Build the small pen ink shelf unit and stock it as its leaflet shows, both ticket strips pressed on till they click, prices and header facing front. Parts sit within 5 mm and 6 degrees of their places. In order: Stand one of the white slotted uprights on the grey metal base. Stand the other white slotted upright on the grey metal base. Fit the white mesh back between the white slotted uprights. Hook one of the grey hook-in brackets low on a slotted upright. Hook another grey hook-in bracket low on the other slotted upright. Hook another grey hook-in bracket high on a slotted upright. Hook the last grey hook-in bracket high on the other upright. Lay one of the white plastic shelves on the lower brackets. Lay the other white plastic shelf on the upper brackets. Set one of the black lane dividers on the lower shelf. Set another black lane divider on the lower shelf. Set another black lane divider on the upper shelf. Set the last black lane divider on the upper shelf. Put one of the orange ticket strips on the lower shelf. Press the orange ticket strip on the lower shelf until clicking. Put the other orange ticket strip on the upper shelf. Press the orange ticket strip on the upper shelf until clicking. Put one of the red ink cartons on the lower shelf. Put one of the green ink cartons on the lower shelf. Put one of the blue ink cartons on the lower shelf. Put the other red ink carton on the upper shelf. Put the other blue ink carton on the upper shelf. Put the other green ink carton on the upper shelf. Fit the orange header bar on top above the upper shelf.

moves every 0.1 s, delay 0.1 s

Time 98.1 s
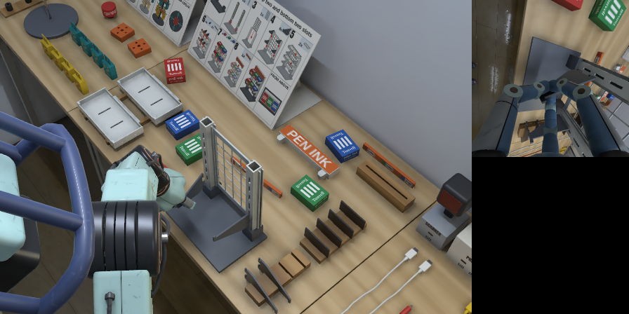C552 R465775430524591535584463539000t500492644i505501644m492505645e461666340

hold
hold
hold
R500499504500501500500
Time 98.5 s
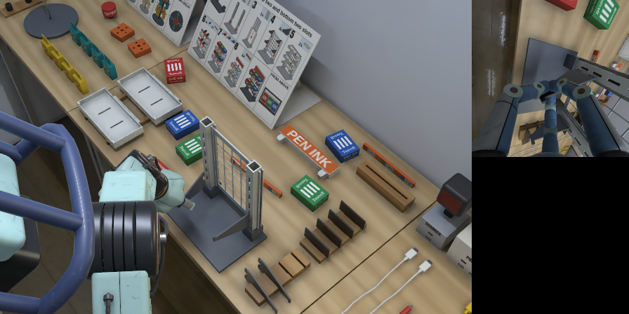C552 R465775430525589537585461536000t500492644i505501644m492505645e461666339

R500499507
R501499507
R503500505
R503500504
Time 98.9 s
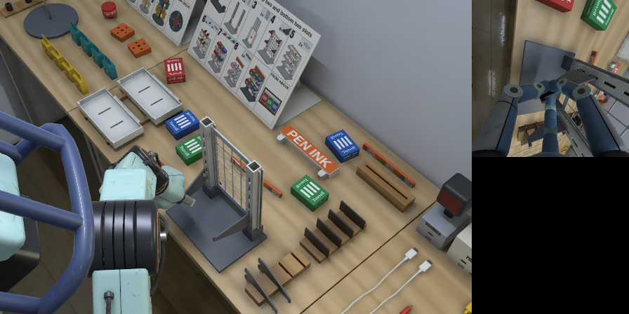C552 R466775432526589537585461536000t500492644i505501644m492505645e461667340

R502500503
R502499500
R502499499500501500500
hold
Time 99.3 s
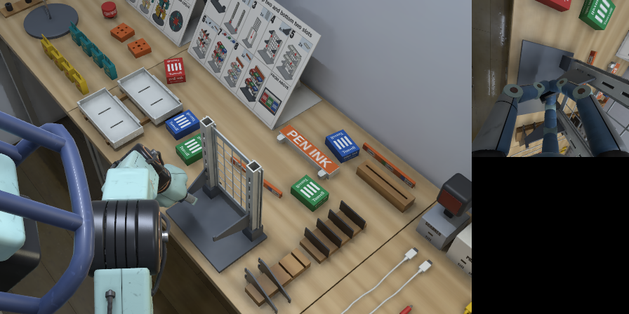C552 R467775433526589537585461535000t500492644i505501644m492505645e461667341

R500500502500503500500
R497500505500507500500
R493500507500512500500
R491500510501515500500t500521486i471486474m530483474
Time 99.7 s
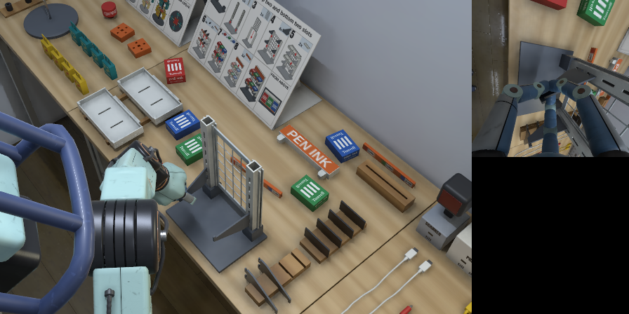C552 R466774434528589535588461528000t500492644i505500644m492505645e461668342

R492500511501515500500i471486475m529484475
R493501511500514500500i471486474m530484474
R495501512500513500500t500524483i468485470m533482470
R498501508500508499500t500527480i466483465m536481465
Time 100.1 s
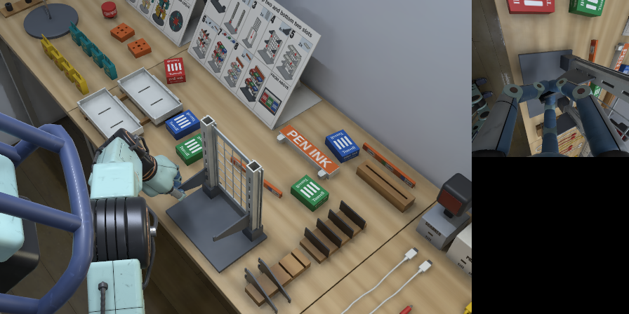C552 R462775438535590528592462508000t500492644i505500644m491504645e456674346

hold
hold
R503501502500500501500
R503501502499500502500
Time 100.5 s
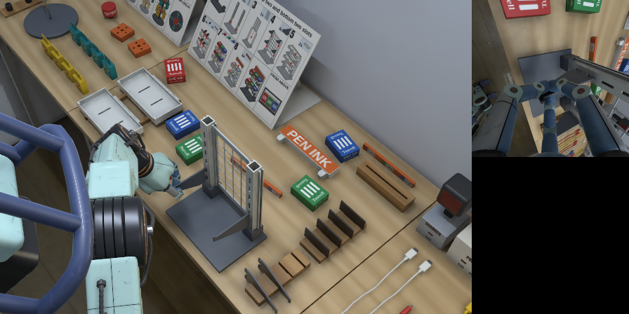C552 R461775439536589526592461504000t500492644i505500644m491503645e455677348

R504501503499500502500
R505502504
R505503503
R505504503
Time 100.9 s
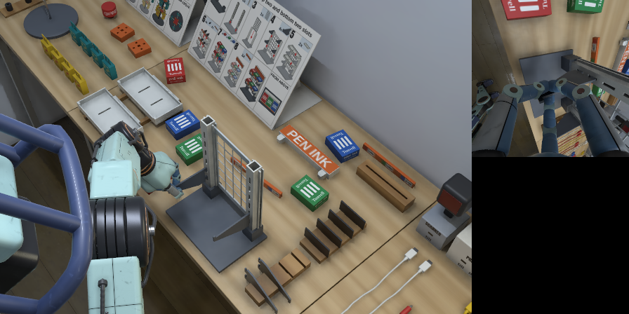C552 R461775439534591525593464504000t500492644i505499644m491503645e455677349

R505505503501500499500
R505505503501500498500
R504505502
R504504502501499499500
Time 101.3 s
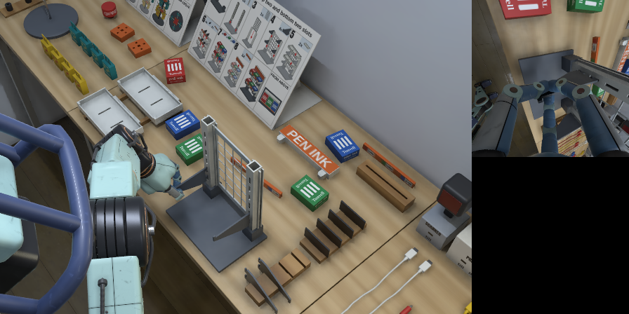C552 R462776439536590525593462503000t500492644i505499644m491503645e455678349

hold
hold
Rt500525482i468484469m534483469
Rt500520487i473488477m529486477
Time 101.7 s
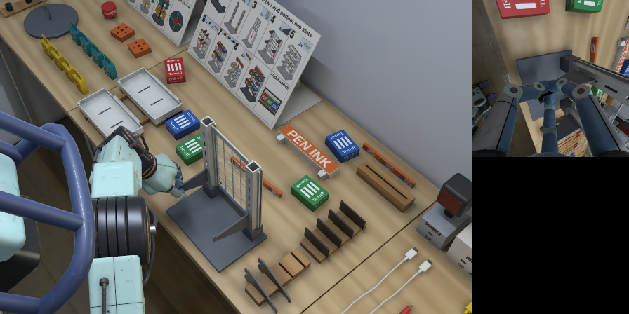C552 R463777440536589526592462504000t500492644i505500644m491503645e455678349

Rt500523484i470486472m532484472
Rt500525482i467484468m535482468
Rt500527480i466483465m536481465
R501499501498500502500
R501496501496500504500
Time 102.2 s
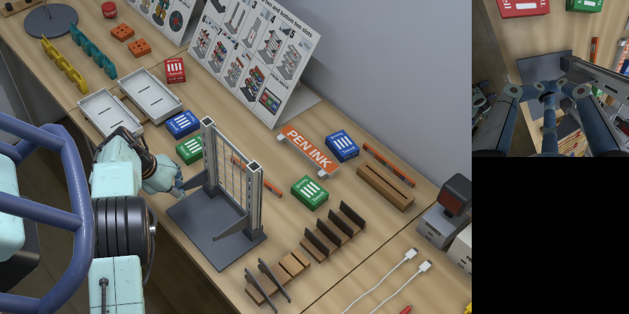C552 R462777440536590526592462504000t500492644i505500644m491503645e455678349

R500495500t500525482i468484469m534483469
R499495499499500502500t500520487i473488477m529486477
Rt500518488i474488479m527486479
R500498499499500501500
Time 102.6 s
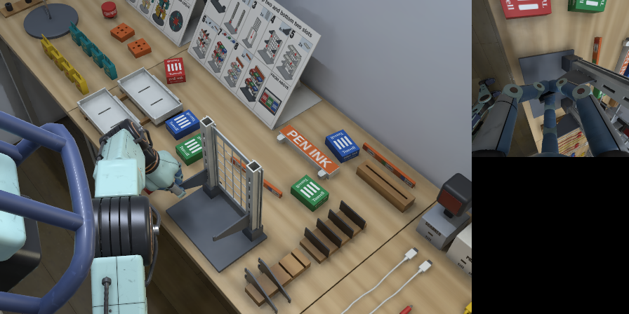C552 R462775440532592523594466505000t500492644i505500644m491504645e456678349

R500500500498500502500
R501501501
R502502502
R502501502
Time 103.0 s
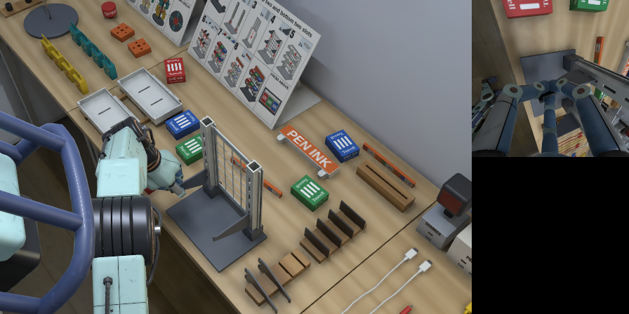C552 R463775440531593521594468506000t500492644i505500644m491504645e457679350

R501502501
R501503501
R500504501501499499500
R500504500
